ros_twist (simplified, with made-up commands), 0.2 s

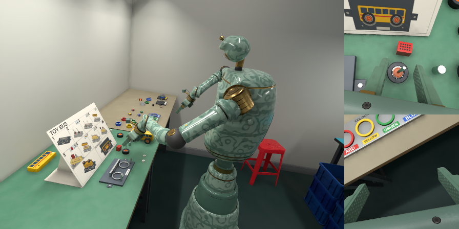R 362 -430 145, 53 -14 -84, -23 -97 1, 110. L 600 98 75, 60 -9 -80, -15 -99 0, 40. Base. Camera 201 1131 720, 13 -92 -37, -98 -19 12

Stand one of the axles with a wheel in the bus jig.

right_twist: {linear: {x: 0.000, y: 0.000, z: 0.000}, angular: {x: 0.00, y: 0.00, z: 0.00}}
right_gripper: {position: 0.110}
left_twist: {linear: {x: 0.006, y: 0.000, z: -0.010}, angular: {x: 0.00, y: 0.00, z: 0.00}}
left_gripper: {position: 0.040}
cmd_vel: {linear: {x: 0.000, y: 0.000}, angular: {z: 0.00}}
